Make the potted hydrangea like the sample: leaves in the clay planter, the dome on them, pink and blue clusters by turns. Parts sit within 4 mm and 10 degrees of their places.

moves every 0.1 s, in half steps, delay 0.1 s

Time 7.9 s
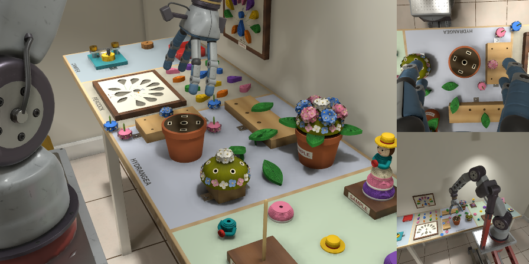C528 R486594494473596489461500592126t518426647i518574647m482574647r482426647e464473440

R519510519496518495500t500509500i500492500m500492500r500508500
R527512526494528494500t500510500i500490500m500490500r500510500
R533518530491542492500t500510500i500489500m500489500r500511500
R536520534489550491500t500507500i500489500m500489500r500511500
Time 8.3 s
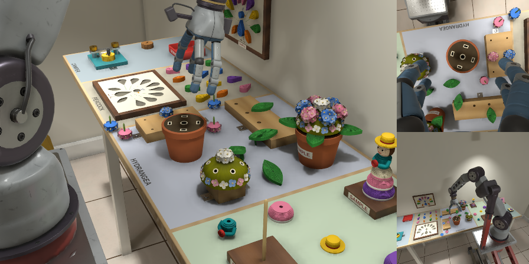C528 R490596497474596489474504597114t518435647i518565647m482565647r482435647e466476443

R536522534488554488500t500506500i500489500m500489500r500511500
R532520531488558488500t500505500i500489500m500489500r500511500
R531520530488558488500t500506500i500489500m500489500r500511500
R530522528490558489500t500507500i500489496m500489496r500511496
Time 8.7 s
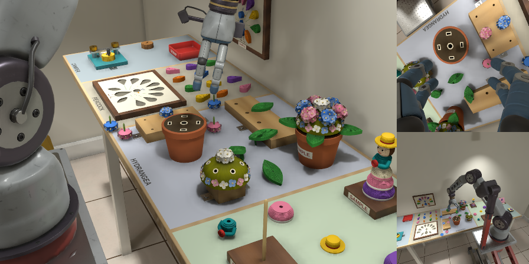C528 R498600504478597491515513598092t518444647i518552647m482552647r482448647e470482448

R528520527491560488500t500508499i500489491m500489491r500511491
R528518527491560488500t500508499i500489487m500489487r500511487
R528518527492560490500t500509496i500490487m500490487r500510487
R528520524492560490500t500509492i500490491m500490491r500510491
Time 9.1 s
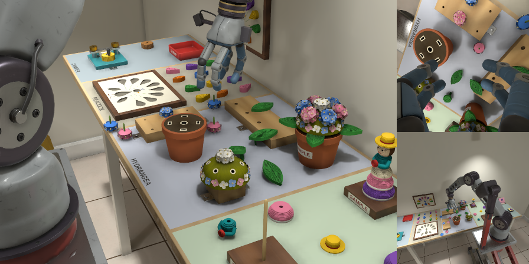C528 R505604510482598492557517580068t518453646i518537639m482537639r482463639e473487452

R526520523492560490500t500509489i500496496m500496496r500504496
R525518525493560489500t500509488i500497499m500497499r500503499
R525518525495560490500t500510492i500498500m500498500r500502500
R525518525495560490500t500507499i500495499m500495499r500505499
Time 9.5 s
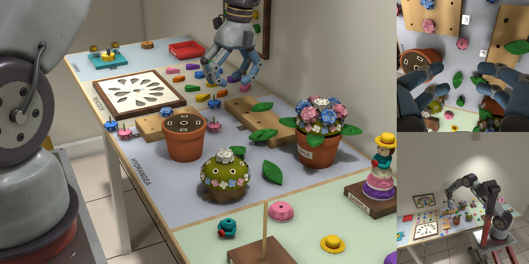C528 R511609516486599494588515546048t518465635i518529631m482529631r482471631e475493455

R528520524496560491500t500507502i500484494m500484494r500516494
R527520526496562491500t500496501i500501500m500501500r500499500
R527520526495562492500t500499497i500504501m500504501r500496501
R527520526497560493500t500502497i500506503m500506503r500494503
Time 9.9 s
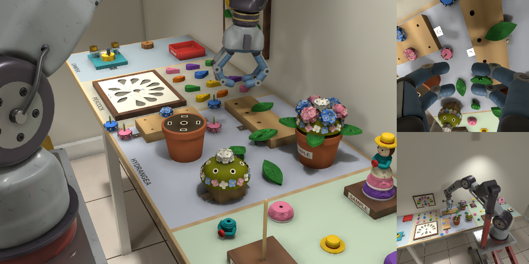C528 R516613521490599496600510502031t518473634i518519628m482519628r482481628e478498459

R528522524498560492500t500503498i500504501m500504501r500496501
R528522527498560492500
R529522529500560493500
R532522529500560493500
